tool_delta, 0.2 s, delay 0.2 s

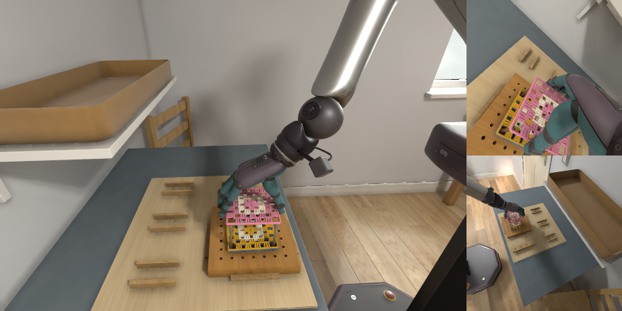R 33 350 384, -4 100 3, -100 -3 -5, 96, tips 15 -17 121, 21 110 122, 4 105 125, -13 107 121, -27 99 105. Base. Camera 1263, -1 49 87, 100 1 0

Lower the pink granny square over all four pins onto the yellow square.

R501499506500503500499t499505501i500494502m500498501r500499501l500501500 B500500500
